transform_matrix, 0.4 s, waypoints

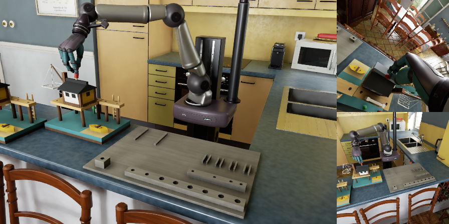R 517 -357 257, 0 0 -100, 100 -2 0, 0, tips 15 43 123, 24 50 125, 5 50 125, -10 41 60, -22 40 54. Base. Camera 1315 393 496, -85 -37 -36, -41 91 3
matrix: 0.020 1.000 0.002 0.517 1.000 -0.020 0.002 -0.357 0.002 0.002 -1.000 0.257; gripper: 0.000; thumb: 0.015 0.043 0.123; index: 0.024 0.050 0.125; middle: 0.005 0.050 0.125; ring: -0.010 0.041 0.060; little: -0.022 0.040 0.054
base: 0.000 0.000 0.000

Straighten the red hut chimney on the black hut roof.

matrix: 0.020 1.000 0.000 0.519 1.000 -0.020 0.004 -0.357 0.004 0.000 -1.000 0.247; thumb: 0.017 0.053 0.120; index: 0.022 0.045 0.123; middle: 0.005 0.045 0.123; ring: -0.010 0.042 0.057; little: -0.021 0.041 0.053
